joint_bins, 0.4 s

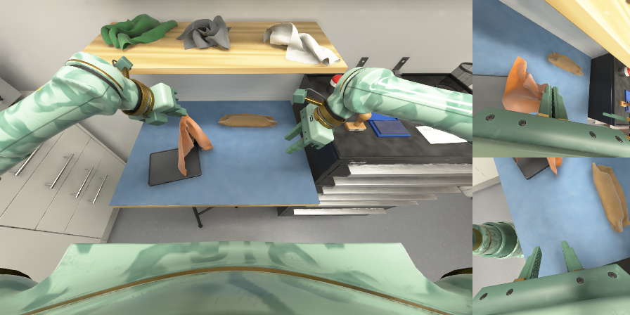R joints 83 57 -84 121 111 -79 0, 416 -163 999, 7 40 -92, 99 -11 2, 40. L joints 64 53 -55 131 82 -92 104, 473 157 1069, 56 -33 -76, -1 -92 39, 2. Torso joints 360. Base. Head 0 58. Camera 127 0 1382, 53 0 -85, 0 -100 0

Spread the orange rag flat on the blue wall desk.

124 133 135 126 147 133 101 92 150 129 141 120 182 132 127 0 128 128 128 128 128 128
